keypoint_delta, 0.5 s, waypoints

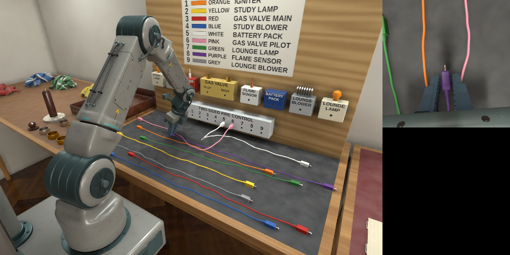R -105 506 948, -30 93 21, 57 0 82, 18. Base. Camera 528, -1 46 89, 100 3 0

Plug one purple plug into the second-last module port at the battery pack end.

R499509500500500499500500499 B500500500
